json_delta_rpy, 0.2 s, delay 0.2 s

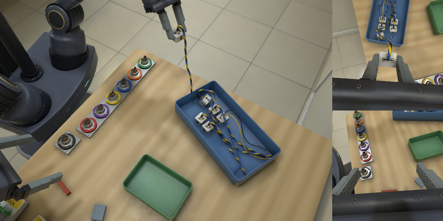R 405 -355 203, 29 69 -66, 91 -41 -2, 110. L 555 77 239, 46 -27 -85, -50 -86 1, 32. Camera 731 -457 741, -19 49 -85, 93 36 0

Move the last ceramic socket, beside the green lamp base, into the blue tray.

{"right": {"position": {"x": 0.0, "y": -0.1, "z": 0.0}}, "left": {"position": {"x": 39.2, "y": -22.3, "z": -17.6}, "rotation": {"roll": -0.3, "pitch": -0.3, "yaw": -0.7}, "grip": 0.00}}
